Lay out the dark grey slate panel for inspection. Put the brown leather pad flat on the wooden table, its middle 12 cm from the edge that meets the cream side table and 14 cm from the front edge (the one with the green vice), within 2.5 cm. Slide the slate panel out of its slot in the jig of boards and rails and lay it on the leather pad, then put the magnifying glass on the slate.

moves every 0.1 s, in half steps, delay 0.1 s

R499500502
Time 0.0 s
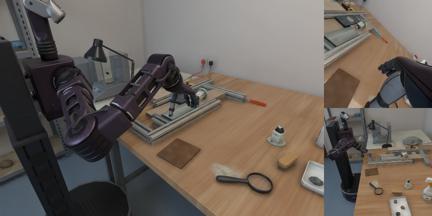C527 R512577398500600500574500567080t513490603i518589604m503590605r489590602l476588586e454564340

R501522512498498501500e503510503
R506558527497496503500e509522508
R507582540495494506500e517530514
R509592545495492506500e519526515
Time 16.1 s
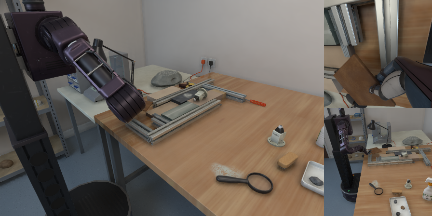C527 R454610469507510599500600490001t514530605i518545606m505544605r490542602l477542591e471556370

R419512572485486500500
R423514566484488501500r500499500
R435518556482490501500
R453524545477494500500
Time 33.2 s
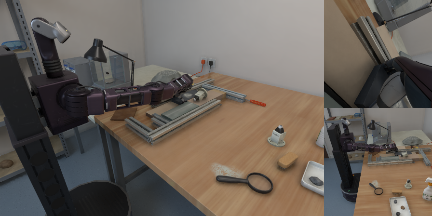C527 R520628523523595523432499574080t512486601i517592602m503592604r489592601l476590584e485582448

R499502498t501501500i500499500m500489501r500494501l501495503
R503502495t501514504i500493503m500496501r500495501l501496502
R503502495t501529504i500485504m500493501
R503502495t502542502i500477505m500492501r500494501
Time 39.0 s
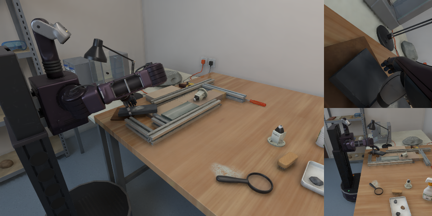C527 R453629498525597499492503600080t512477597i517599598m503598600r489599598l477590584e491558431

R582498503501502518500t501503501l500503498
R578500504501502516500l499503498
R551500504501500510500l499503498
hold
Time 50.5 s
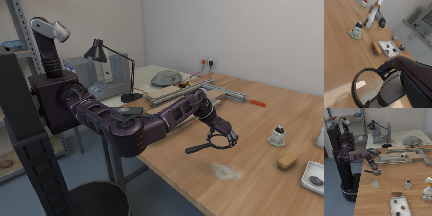C527 R546610400504600509599497484077t514492604i518582605m504582605r489575602l477573592e471573352

R414498590503436503500t500544500
R414498590502436501500
R412500590501434502500
R410500591501434502500
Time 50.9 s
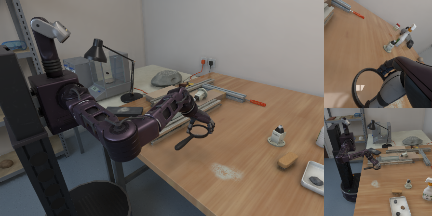C527 R531610415500599510597498522077t513492604i518582605m504582605r489575602l477573592e469574350

R411500588501434502500
R409500587501434502500
R409498587501436502500
R406498586501436502500
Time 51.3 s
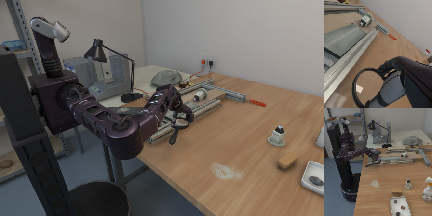C527 R513610433495600508577498563077t513492604i518582605m504582605r489575602l477573592e472573352

R404500584501434502500
R402500585501434502500
R401500583501434502500
R399500582501434502500
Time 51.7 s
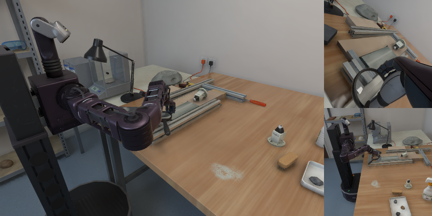C527 R492610451491600505537499593077t513492604i518582605m504582605r489575602l477573592e481571363

R398498580502434501500
R398498580502436501500e544458587
R398500578501436502500e542440600
R397498576500436500500
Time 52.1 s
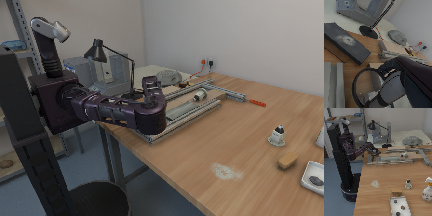C527 R472610467490599501492498600077t513492604i518582605m504582605r489575602l477573592e490564381

R395500576500436500500
R395500574501436502500
R393500575501436502500
R396504572501440502500e499496640
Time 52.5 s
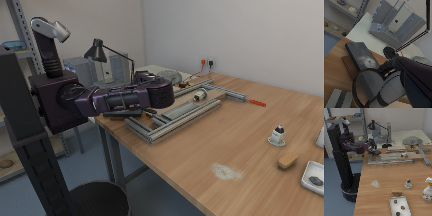C527 R451610482490599496450499586077t513492604i518582605m504582605r489575602l477573592e495561408

R398510571501446502500
R409524566502460499500
R421540558502476499500
R439550547500488500500
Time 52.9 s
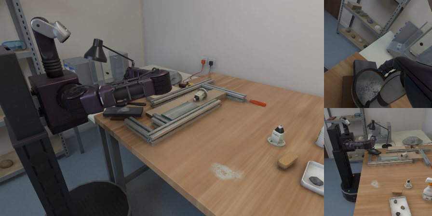C527 R432614495492599493424499565077t513492604i518582605m504582605r489575602l477573592e492563433

R456554536
R473552520e487522535
R488544510e494518516
R496526501e501512502
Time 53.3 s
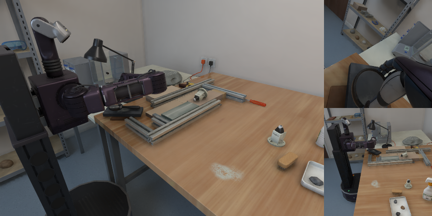C527 R425624501492599492422499562077t513492604i518582605m504582605r489575602l477573592e489568442

R498510501t499542500e499504502
hold
hold
hold
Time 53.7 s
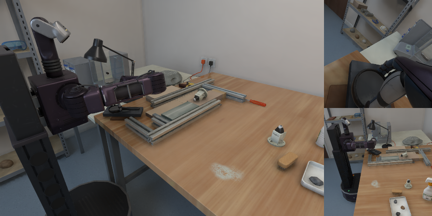C527 R424626502493599492422499563077t513491604i518581605m504581605r490575602l477573592e488568443

Rt499521503i499488501m500493500r500498500
Rt501500500i500500501m500500501r500500501
Rt500498499i500502500m500502500r500502500l500502499
Rt500495498i500504500m500504500r500505500l500504499
Rt499493495i500511496m500513496r500513499l500511496
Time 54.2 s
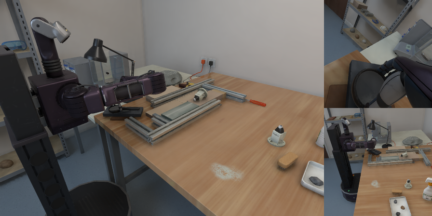C527 R424626502493599492422499563080t513488603i518584605m504584605r489577602l477575591e488568443

Rt498490494i500514495m500515496r500516497l500516492
Rt500495497i500509496m500512496r500515496
Rt502500500i500503498m500504498r500509497
R498486501t502503502m500499500
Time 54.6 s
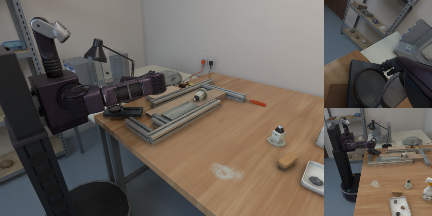C527 R425627502492599492422499563080t512480598i518596601m503597602r489593599l477588585e488569442

R500462500
R507440496
R517430493t501500500l500502498
R526426490t499500500
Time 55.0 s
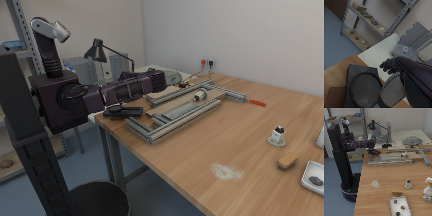C527 R426618501492599492422499563080t514483600i518595601m503596602r489596599l477590585e489565441

R535424486e510466462
R543422483500500500500e510464455
R547422482
R538438487
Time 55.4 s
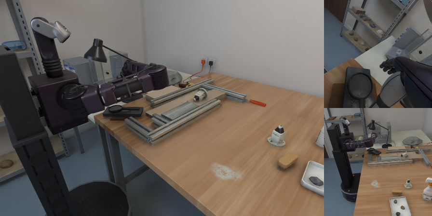C527 R435601498492599493422498563080t513483600i518595601m503596602r489596599l477589585e491557431

R519468492
hold
hold
hold
hold
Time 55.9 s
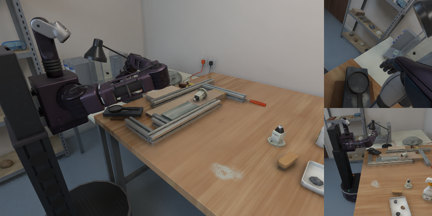C527 R438597497492599492422499563080t513483600i518595601m503596602r489596599l477589585e492556429

hold
R498502501
hold
hold
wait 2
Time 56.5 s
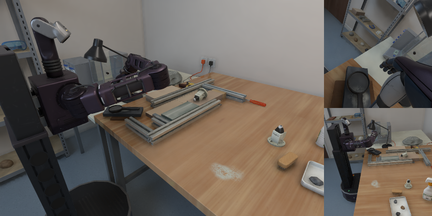C527 R438597497492599492422499563080t513483600i518595601m503596602r489596599l477589585e492556429

hold
hold
hold
hold
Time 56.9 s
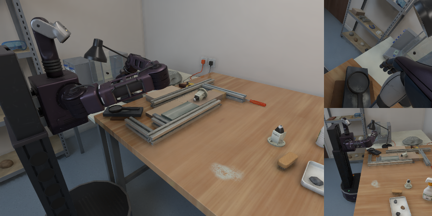C527 R438597497492599492422499563080t513483600i518595601m503596602r489596599l477589585e492556429

hold
hold
hold
hold
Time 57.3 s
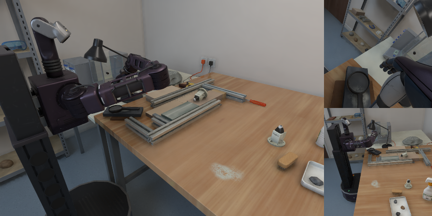C527 R438597497492599492422499563080t513483600i518595601m503596602r489596599l477589585e492556429

done
